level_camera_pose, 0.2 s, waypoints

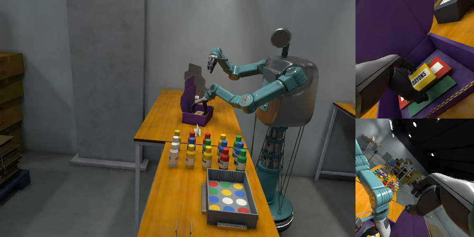R 249 306 1867, -21 82 -53, -29 -57 -77, 34, tips 15 22 124, 21 71 125, 4 71 125. L 188 611 1809, 0 100 0, 94 0 -34, 71, tips 15 -4 125, 21 -90 125, 4 -90 125. Base. Camera 658, 2 34 94, 100 -6 0
R562576717479582447471443423034t500500500i500500500m500500500 L547653702500600500594500466071t500500500i500500500m500500500 B500500500

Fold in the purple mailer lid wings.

L547648702500600500594500465072t500501500
